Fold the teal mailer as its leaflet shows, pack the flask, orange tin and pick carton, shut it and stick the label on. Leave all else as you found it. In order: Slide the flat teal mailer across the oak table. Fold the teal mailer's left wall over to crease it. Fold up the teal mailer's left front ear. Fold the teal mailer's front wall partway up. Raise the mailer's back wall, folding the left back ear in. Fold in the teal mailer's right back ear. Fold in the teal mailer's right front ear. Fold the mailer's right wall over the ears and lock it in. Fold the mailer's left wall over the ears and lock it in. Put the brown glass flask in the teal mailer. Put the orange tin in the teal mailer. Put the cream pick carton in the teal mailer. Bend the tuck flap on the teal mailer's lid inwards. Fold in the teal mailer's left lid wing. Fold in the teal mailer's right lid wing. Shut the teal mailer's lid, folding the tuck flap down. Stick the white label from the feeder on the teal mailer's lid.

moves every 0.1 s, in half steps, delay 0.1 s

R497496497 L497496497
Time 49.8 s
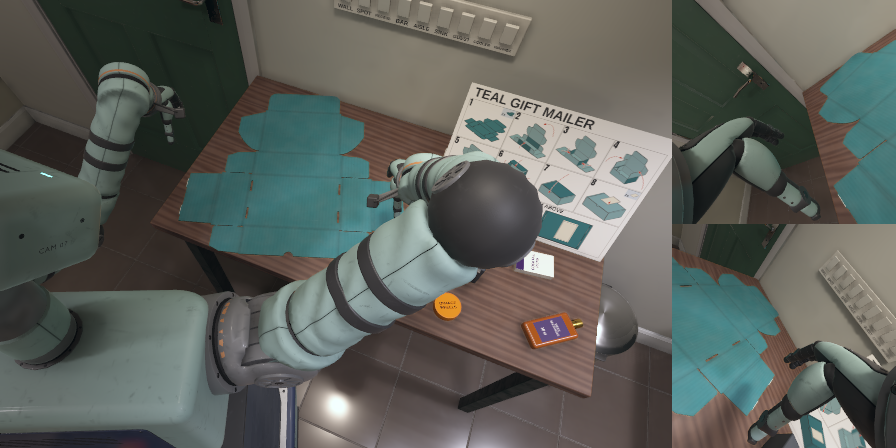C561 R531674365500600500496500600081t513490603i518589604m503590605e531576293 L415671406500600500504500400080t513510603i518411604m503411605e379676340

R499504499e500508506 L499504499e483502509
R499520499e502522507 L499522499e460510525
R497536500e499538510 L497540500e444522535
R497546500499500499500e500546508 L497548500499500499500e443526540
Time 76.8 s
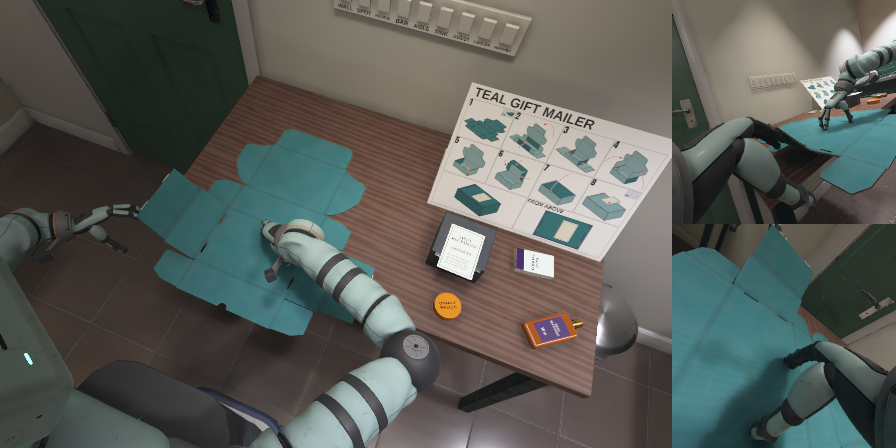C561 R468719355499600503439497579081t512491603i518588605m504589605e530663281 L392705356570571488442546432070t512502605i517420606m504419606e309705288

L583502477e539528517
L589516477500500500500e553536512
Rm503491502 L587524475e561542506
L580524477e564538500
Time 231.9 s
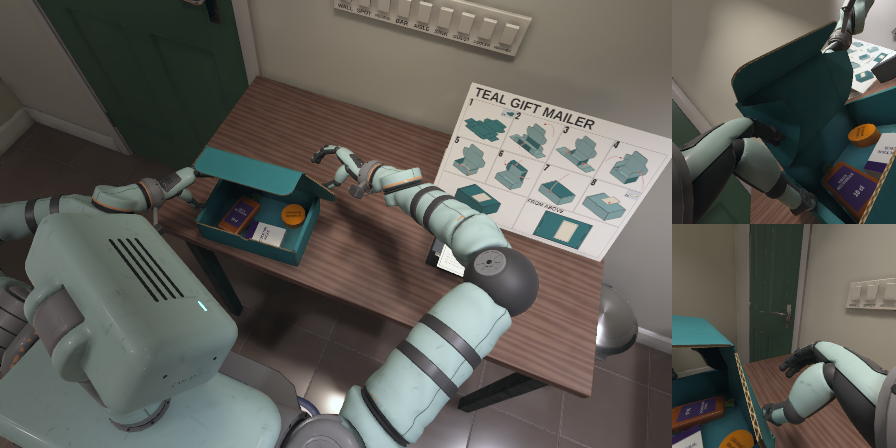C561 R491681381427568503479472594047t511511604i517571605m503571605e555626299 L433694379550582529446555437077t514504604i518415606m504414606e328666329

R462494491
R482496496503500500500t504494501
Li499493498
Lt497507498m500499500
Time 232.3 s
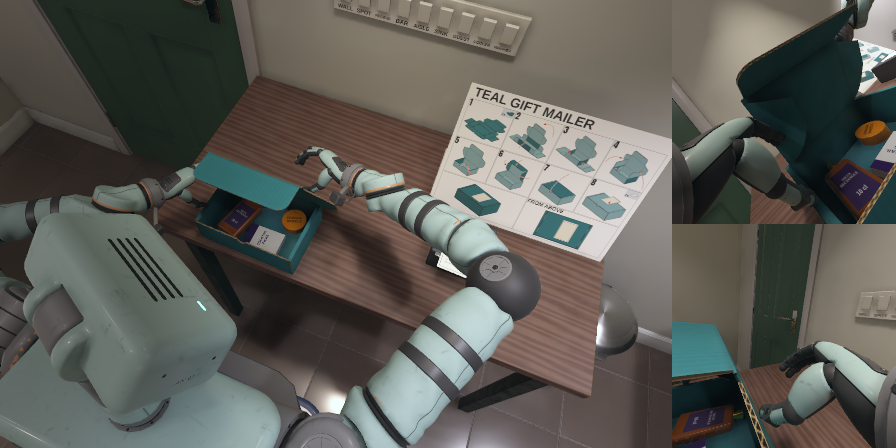C561 R485679379428569506478468592050t513508604i517571605m503571605e555628298 L433694379550582529446556437074t514502604i518416606m504414605e328666329

Li499493497m500498500
Lt497506498i499493497
Lt497505499
Lt497504500
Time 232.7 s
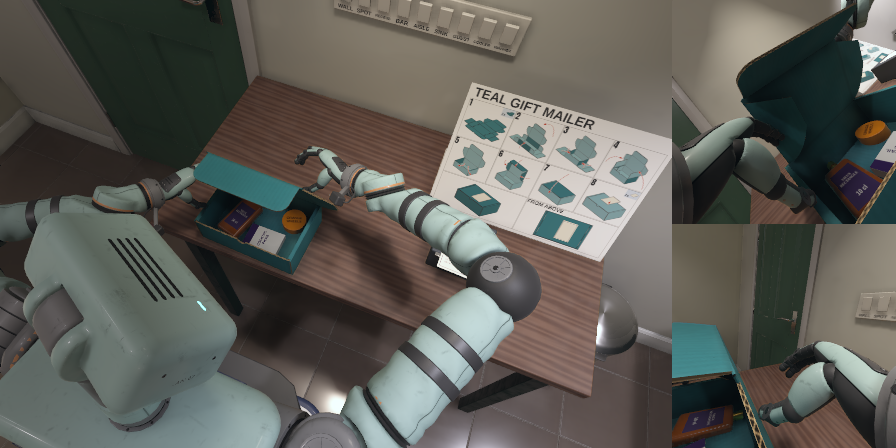C561 R485679379428569506478468592050t513508605i517571605m503571605e555628298 L433694379550581529446556437076t514502603i518413605m504413605e328667329

R499502501 Lt497503500
Lt497501500m500501500
Rt503495500 Lt497501500
Li500495498
Li501496499
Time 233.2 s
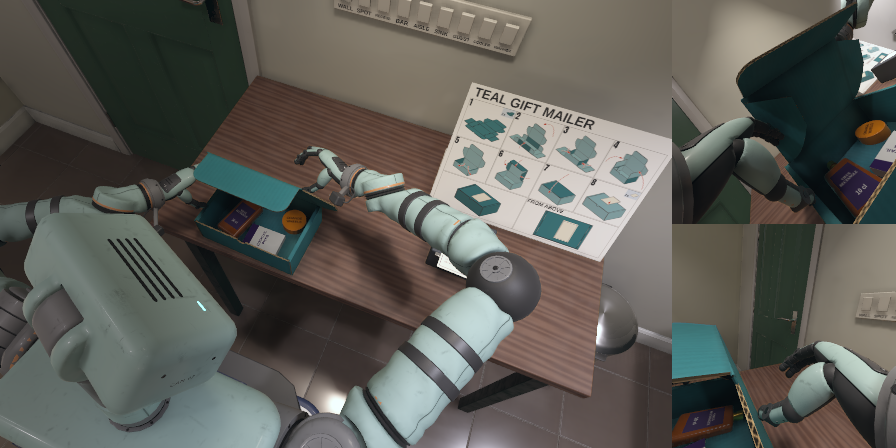C561 R484679379428569506478468592052t514507605i517571605m503571605e555628298 L433695379550581529446556437073t514498604i517411604m504413605e329667329

Rt502498500
Rt501498500 Li501498499
Rt501499499
Li501499500
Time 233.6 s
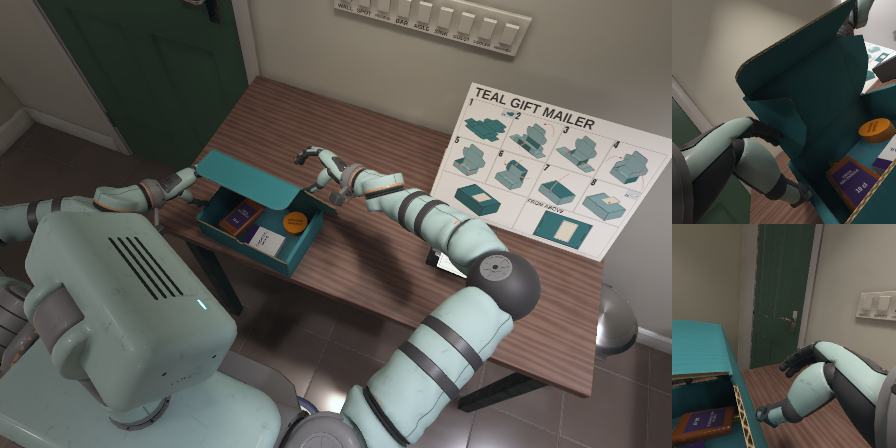C561 R484679379428569506478468592052t514506605i517571605m503571605e555628298 L433695379551581530447556437072t514497604i517411604m504413605e329668329

Rt500499500 Li501501501
Rt500499500 Lt498506500i501503501
Rt500500501 Li501504501
Li502503501
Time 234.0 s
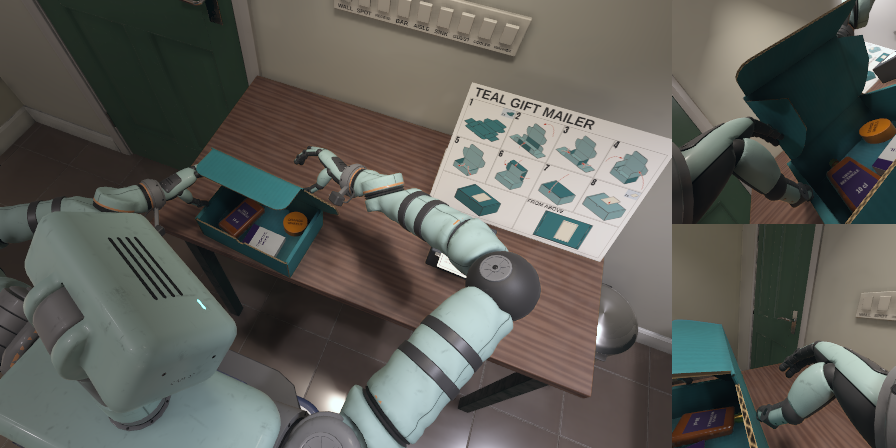C561 R484679379427569506478468592052t514506604i517571605m503571605e555628298 L433695379551581530447557437071t514497604i517414605m504413605e329668329

Rt499500500 Li502502500
Rt499500500 Li501502500
Li501502500
Li501502501
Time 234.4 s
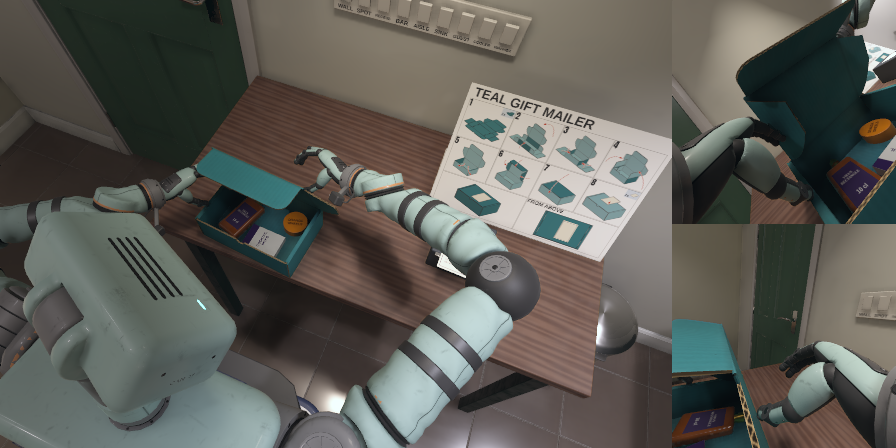C561 R484680379427569506478468592051t513507605i517571605m503571605e555628298 L433694379551581530447557437068t514497605i518418605m504413605e329668329

hold
Rt499500499 Li500503501
hold
hold
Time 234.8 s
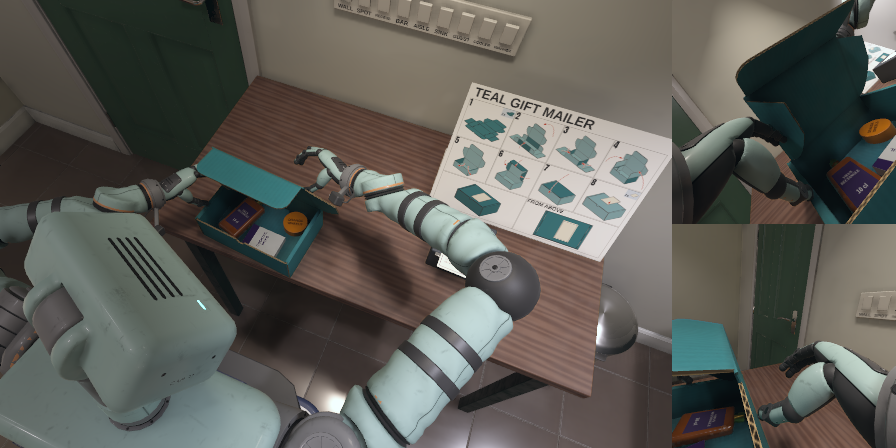C561 R484680379427569506478468592050t513508604i517571605m503571605e555628298 L433694379551581530447557437067t514497605i518421607m504413605e329668329

Rt500499500
Lt499506499i500499500
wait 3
Li500498499
Rt500498501
Li500497499
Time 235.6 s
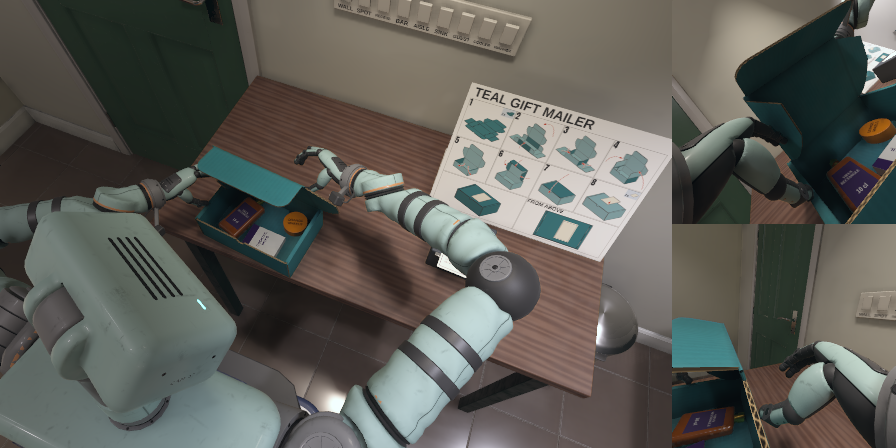C561 R484680379427569506478468592050t512509604i517571605m503571605e555628298 L433695379551581530447557437067t514497604i517422606m504413605e329668329

Rt501498501
Li500499500
R507498501499504501500
R527494506497512503500
R543490510494520503500t500498499 Li501499500
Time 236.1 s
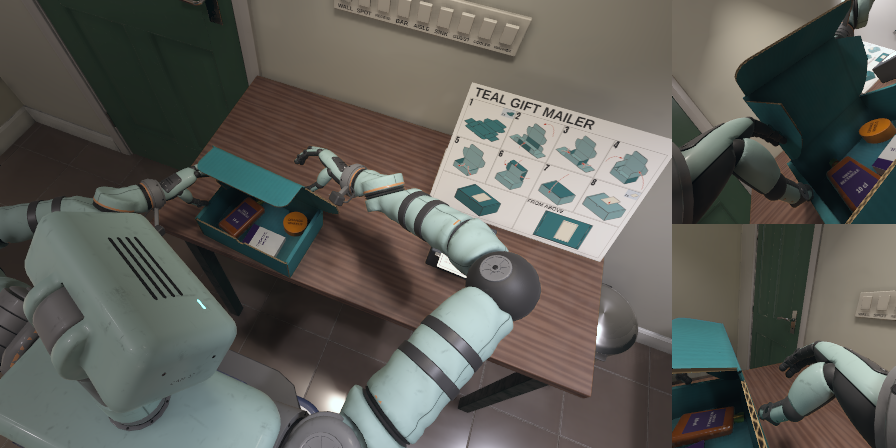C561 R485679379427568507479469593050t513508605i517571605m503571605e556628298 L433695379551581530447557437067t514497604i517421606m504413605e329668329

R551490510494522503500t500499499
R560490504494522503500t500501499i500497500m500497500
R575490491496524504500t500502500i500498500m500499500 Li501500500
R586488480497526503500t500513499i500491499m500495499
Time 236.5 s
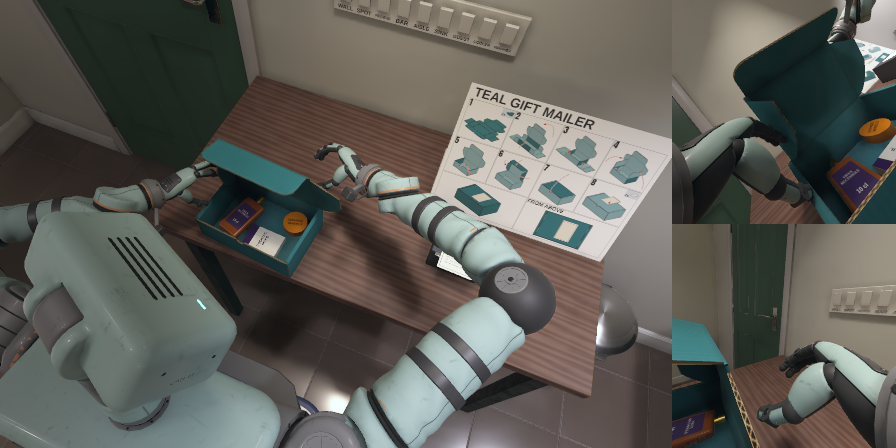C561 R497677381428567517497473596049t513507604i517569605m503570605e562627290 L433695380551581530447557437068t514497604i517420606m504413605e329668329

R588488471499528504500t500502500i500499500m500499500 Li501501500
R571490466496528507500t500511499i500494500m500496500
R537494458495530509500t500499500i500500501m500500501
R505496452492534509500t500504500i500495500m500496500 Li500501501
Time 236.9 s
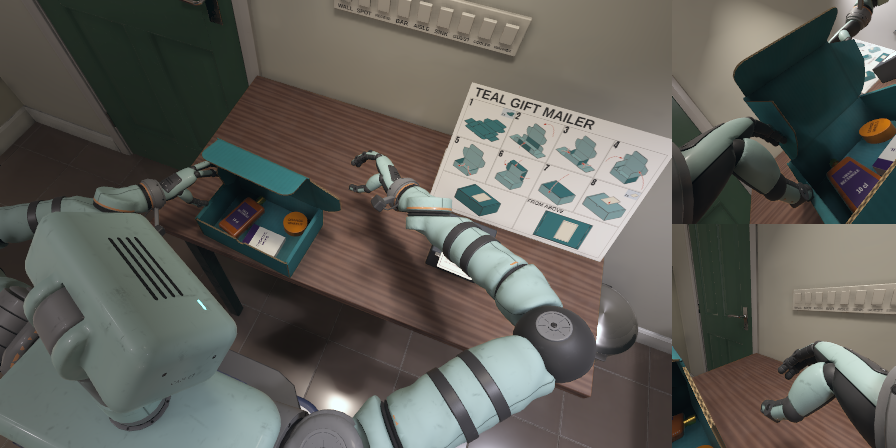C561 R514675375430564531519475595037t513516604i517564605m503566605e571633275 L433695379551581530447557437067t514497604i518421606m504413605e329668329

R492494451492536509500t500503501i500495500m500495500
R486492451493536510500
R482492452493536510500m500495500
R485494461493530507500t500510498i500493499 Li500499499
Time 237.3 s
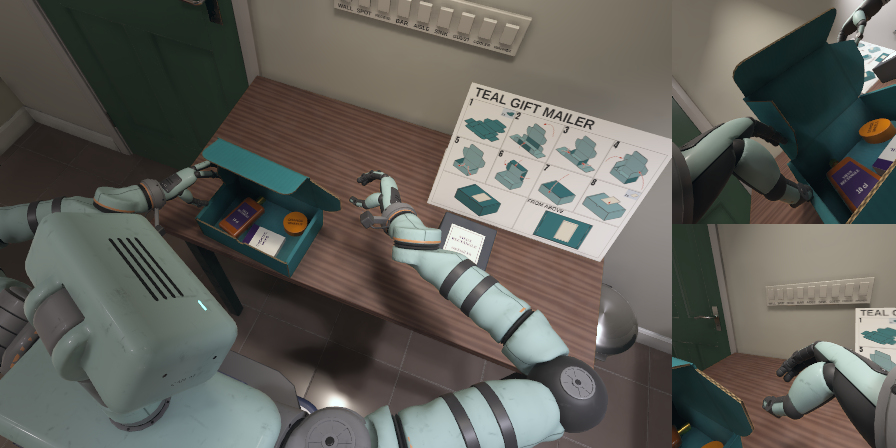C561 R512674364436562545546483587029t513519605i517559605m503562605e575643266 L433695379551581530447557437067t514497604i517422607m504413605e329668329

R494496480497516503500t499501500i501500500m500499500 Li500498499
Ri500501500m500499500 Lt500506499i500497499
Li501497499
Rt500498500
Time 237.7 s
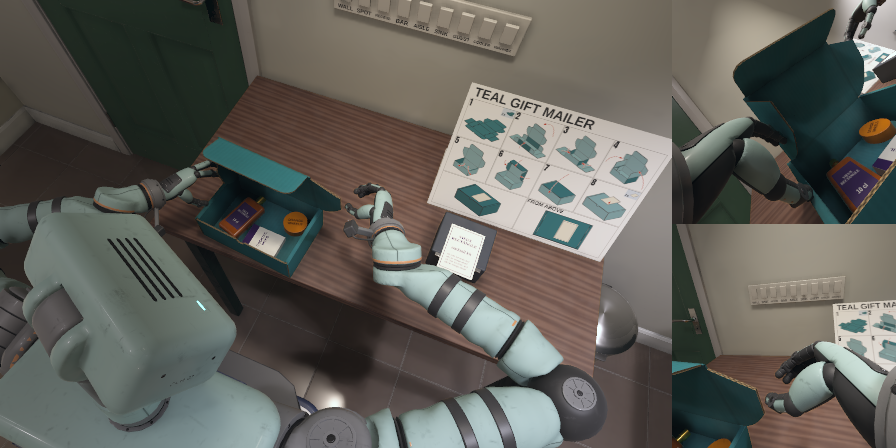C561 R511673360440561551555486582025t513521605i518558605m503559605e575644266 L433695379551581530447557437068t514497604i517421606m504413605e329668329

R500498500
L504510501i500499500
Li500500501
Li500501501
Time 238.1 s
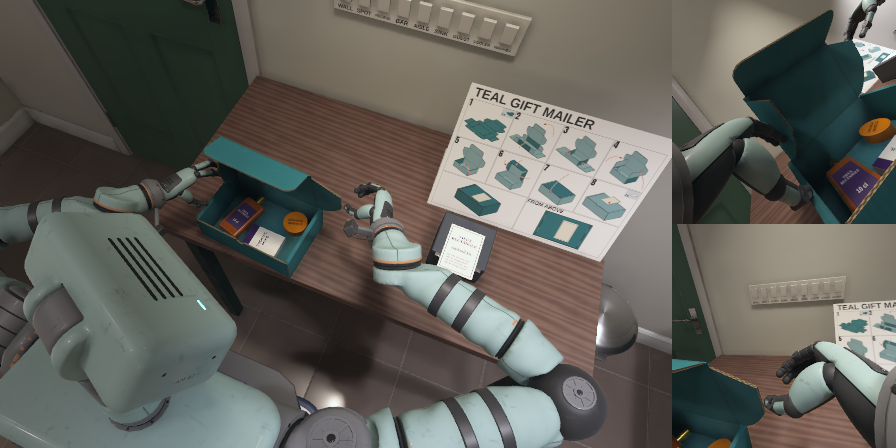C561 R511673360440561551555486582026t512520604i517559605m503559605e575644266 L433695379551581530447557437068t514497603i517419606m504413605e329668329

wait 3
Lt500506500i501500500
Lt501506500
Li501499499
hold
Lt501506500i500498499
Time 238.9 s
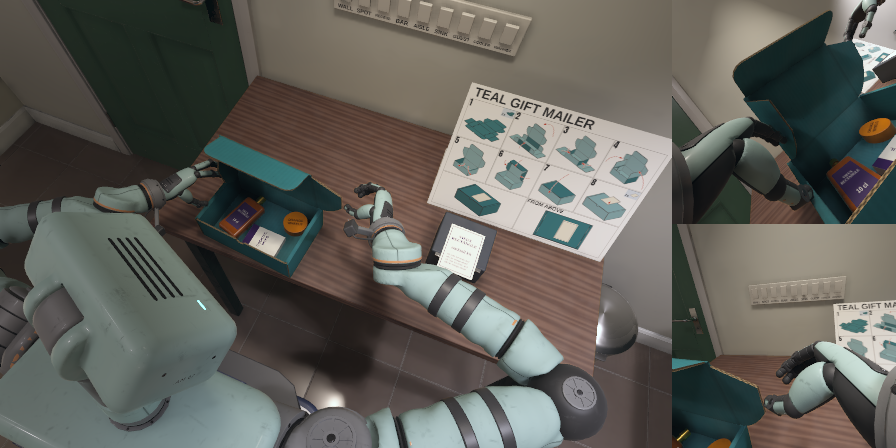C561 R511673360440561551555486582026t512520604i517559605m503559605e575644266 L433695380551581530447557437068t514497604i518421606m504413605e329668329

Lt502506500i500499500
hold
hold
Li500501500
hold
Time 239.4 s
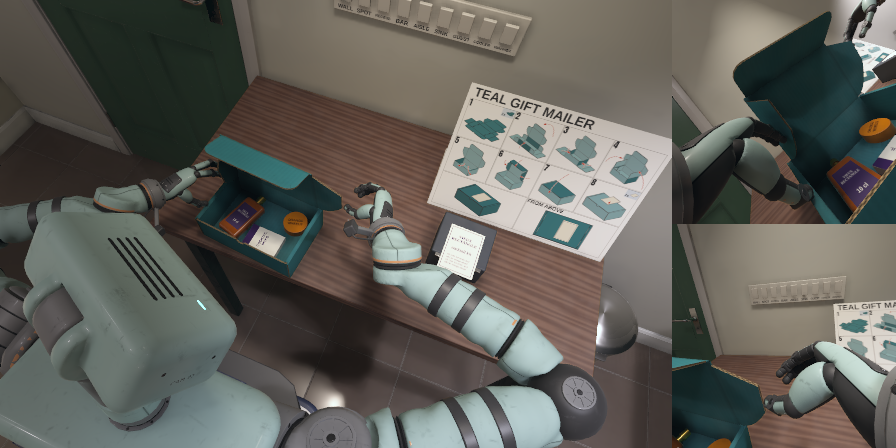C561 R511673360440561551555486582026t512520604i517559605m503559605e575644266 L433695380551581530447557437068t514497604i518420606m504413605e329668329

hold
Li500502501
hold
hold
Li501500500
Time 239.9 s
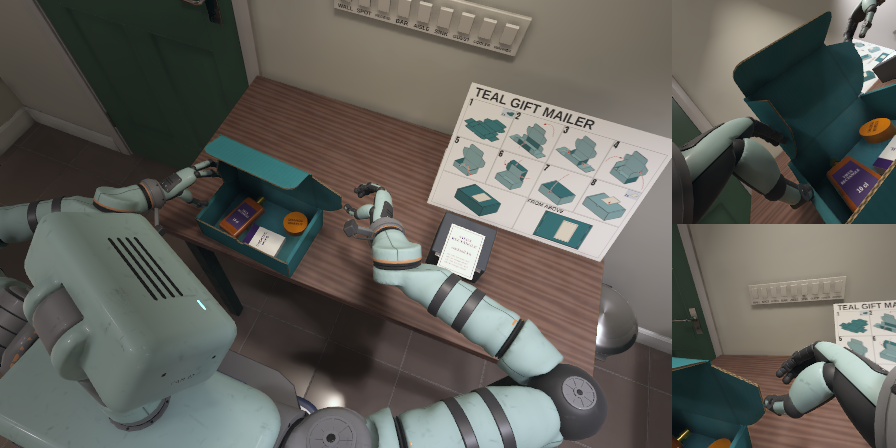C561 R511673360440561551555486582026t512520604i517559605m503559605e575644266 L433695380551581530447557437067t514497604i517422607m504413605e329668329

hold
Li501498499
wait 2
Li500499500
Li500499500
hold
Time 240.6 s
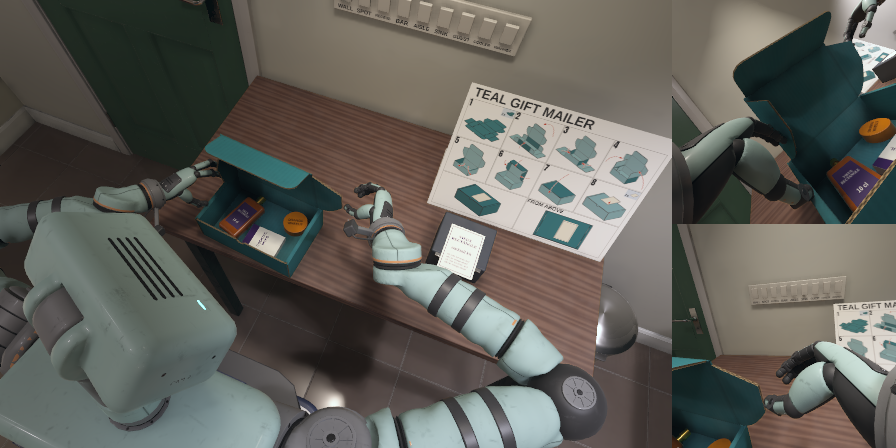C561 R511673360440561551555486582026t512520604i517559605m503559605e575644266 L433695380551581530447557437067t515497604i517421606m504413605e329668329

hold
hold
Li500500501
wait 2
Li500499499
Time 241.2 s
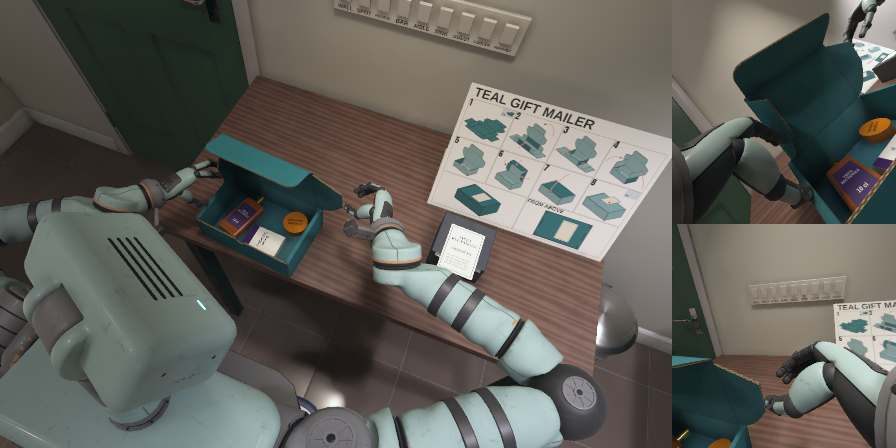C561 R511673360440561551555486582026t512520604i517559605m503559605e575644266 L433695380550581530447557437067t515497604i517422607m504413605e329668329

Li501497499
Li501495498
Li501493498
Li501491497
Li501490497
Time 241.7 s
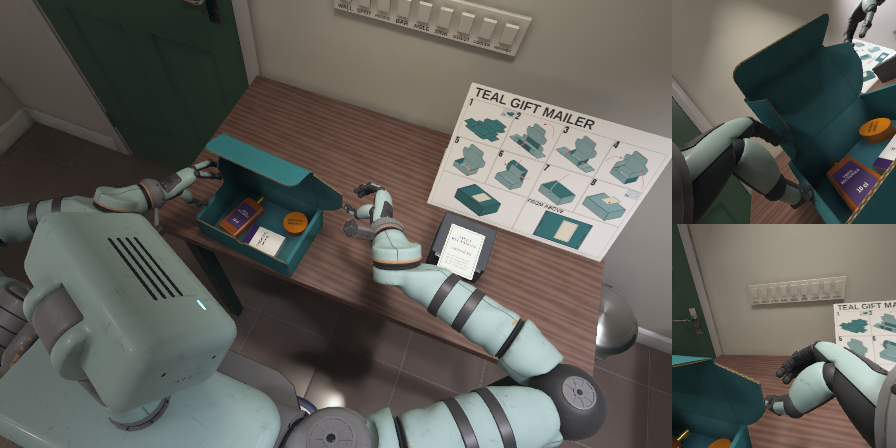C561 R511673360440561551555486582026t512520604i517559605m503559605e575644266 L433695380550581530447557437068t515497604i517420607m504413605e329668329

Li501490497
Li501491497
Li501492497
hold
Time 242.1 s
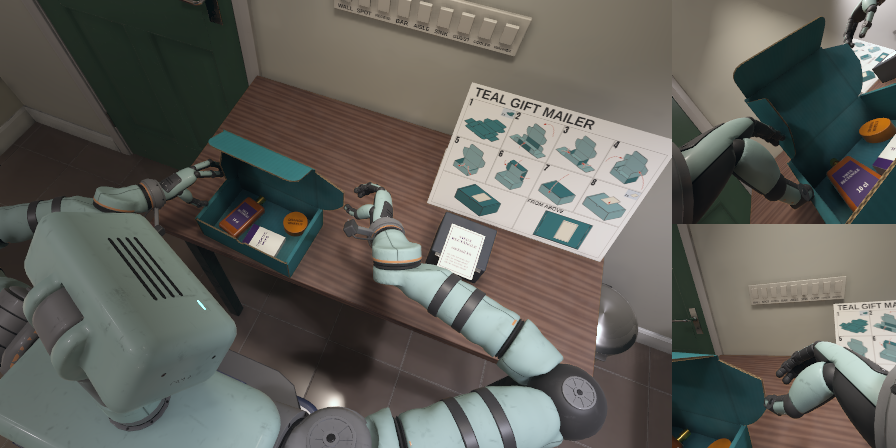C561 R511673360440561551555486582026t512520604i517559605m503559605e575644266 L433695380550581530447557437071t515497604i518414605m504413605e329668329

Li501494498
hold
hold
hold
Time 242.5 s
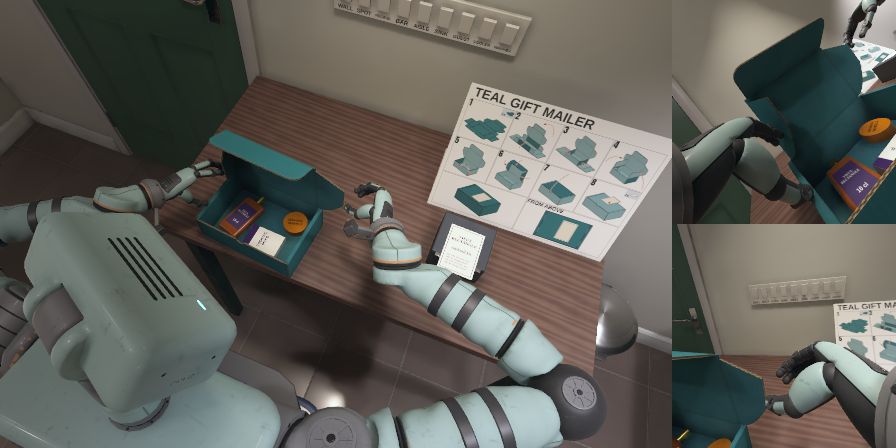C561 R511673360440561551555486582026t512520604i517559605m503559605e575644266 L433695380551581530447557437073t515497604i518410604m504413605e329668329

Li501499499
Li501500500
Li500501500
Li500502501
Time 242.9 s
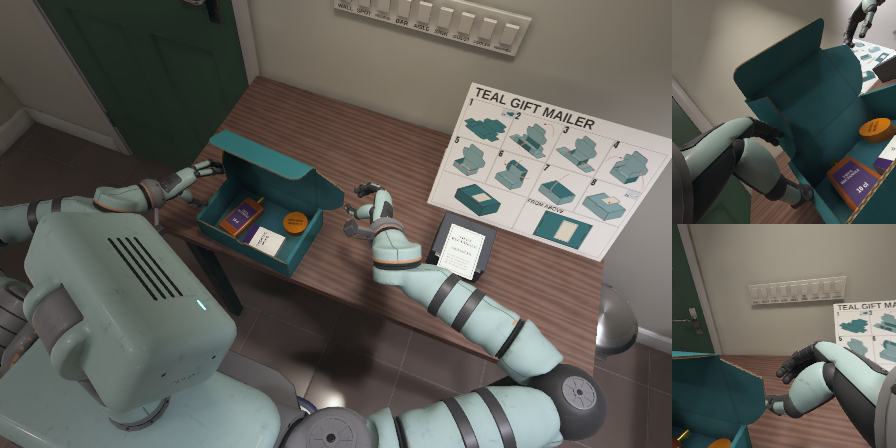C561 R511673360440561551555486582026t512520604i517559605m503559605e575644266 L433695380551581530447557437073t515497604i518409604m504413605e329668329

Li500502501
Li500502501
Li500502501
Li500502501
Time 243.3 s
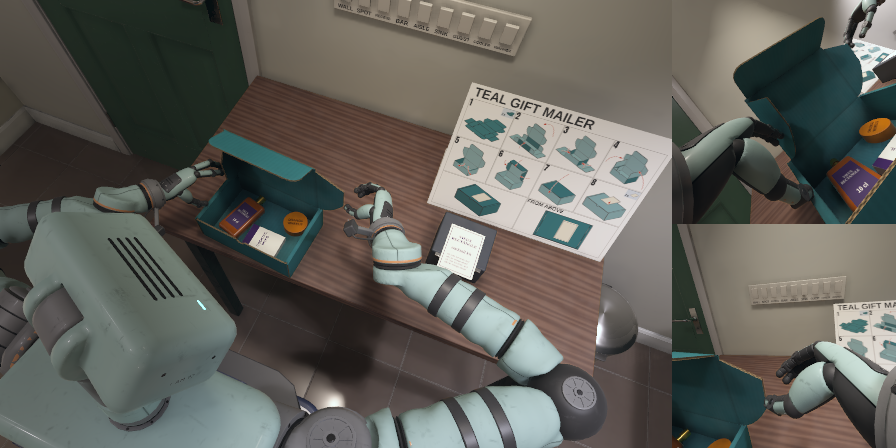C561 R511673360440561551555486582026t512520604i517559605m503559605e575644266 L433695380551581530447557437072t514497604i518412605m504413605e329668329

hold
Li501502500
hold
Li501501500
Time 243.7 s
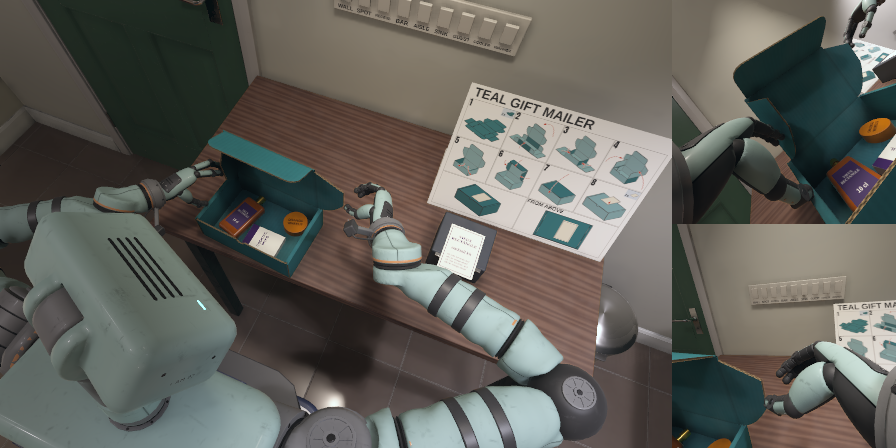C561 R511673360440561551555486582026t512520604i517559605m503559605e575644266 L433695380551581530447557437071t514497604i518414605m504413605e329668329

hold
Li500499500
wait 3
R513496493
R522492485504496498500 Li500501500
